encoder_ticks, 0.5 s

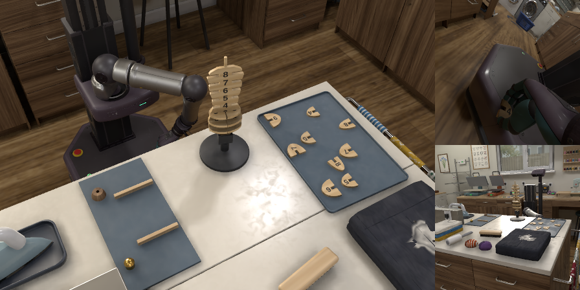R joints -43 91 25 102 119 -49 37, 157 171 270, -1 -3 -100, -19 -98 3, 36, tips 15 18 124, 21 71 126, 4 67 125, -12 63 121, -28 65 109. Torso joints 373. Base. Camera 1468 -357 1950, -56 34 -75, 51 86 1
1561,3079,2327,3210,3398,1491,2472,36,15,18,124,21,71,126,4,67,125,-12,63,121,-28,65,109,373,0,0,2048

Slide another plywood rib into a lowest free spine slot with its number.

1567,3054,2334,3235,3403,1485,2475,9,16,29,123,21,63,124,4,64,124,-13,62,121,-27,64,109,373,0,0,2048
